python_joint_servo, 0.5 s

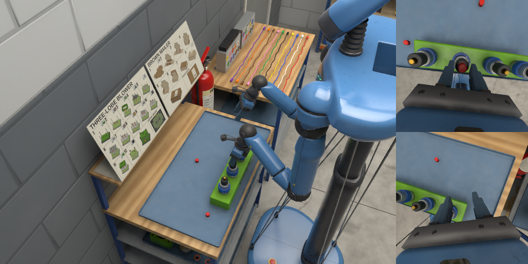R joints -2 -4 127 11 -100 159, 463 -162 228, 38 19 -90, 46 -89 0, 47. L joints -25 -10 126 -5 -103 -159, 384 96 179, 24 -1 -97, -4 -100 0, 37. Torso joints 809. Base. Camera 41 1214 1557, 30 -63 -71, -91 -41 -2
right.servo_j([-0.034, -0.068, 2.213, 0.184, -1.740, 2.769])
right.gripper.move(0.047)
left.servo_j([-0.438, -0.171, 2.199, -0.092, -1.798, -2.777])
left.gripper.move(0.037)
torso.move(0.809)
base.move(0.000, 0.000, 0.000)

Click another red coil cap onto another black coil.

right.servo_j([-0.034, -0.067, 2.212, 0.184, -1.740, 2.769])
left.servo_j([-0.409, -0.024, 2.076, -0.087, -1.818, -2.797])
